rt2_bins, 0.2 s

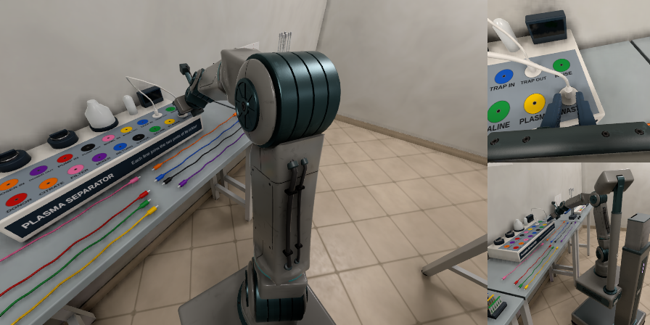R 664 -8 113, 76 19 -62, 26 -97 2, 22. Base. Camera -3 110 451, 64 -35 -69, -49 -87 0

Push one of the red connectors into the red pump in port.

0 97 129 141 102 141 145 205 128 128 128
